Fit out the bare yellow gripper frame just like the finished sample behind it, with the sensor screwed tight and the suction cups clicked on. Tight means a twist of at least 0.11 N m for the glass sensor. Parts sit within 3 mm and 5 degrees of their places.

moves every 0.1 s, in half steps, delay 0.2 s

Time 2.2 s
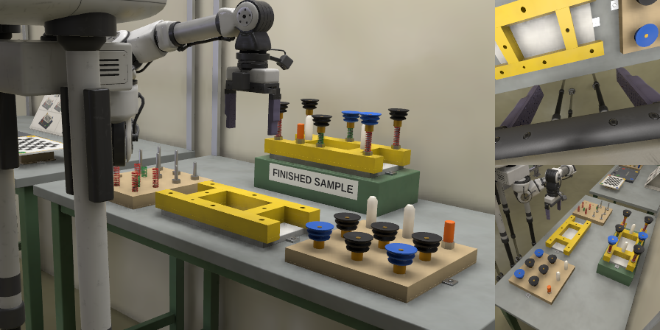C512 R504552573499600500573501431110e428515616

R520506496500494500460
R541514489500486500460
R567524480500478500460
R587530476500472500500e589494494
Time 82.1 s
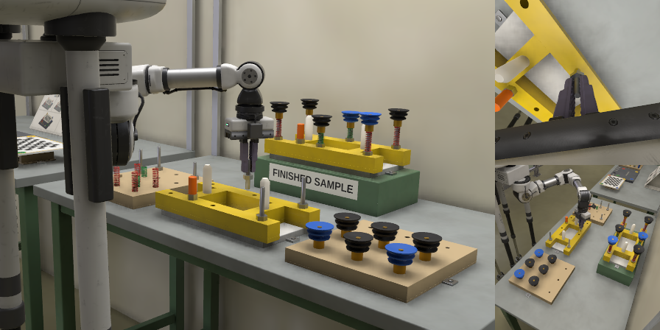C512 R506585618499600500592501539009e416534620

hold
hold
hold
R500502500
R500506500500498500500
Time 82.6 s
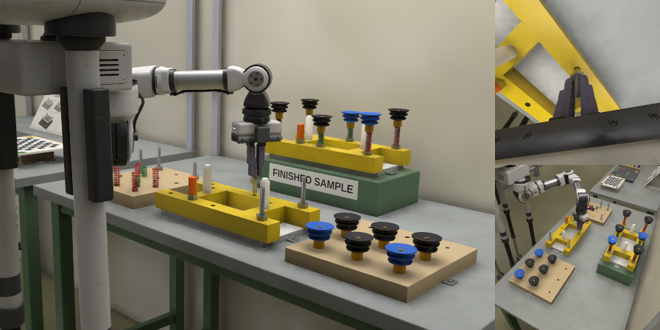C512 R508586616500600500592500539009e418534620

R500510500
R500514500e501512502
R500524500e503520503
R500532500
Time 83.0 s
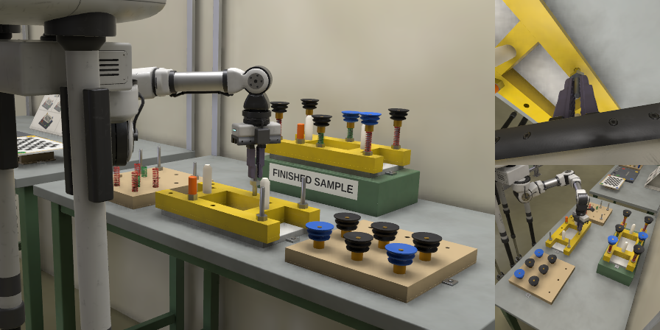C512 R508587616500600500592500540009e418535620

R500530500
R500522500
hold
hold
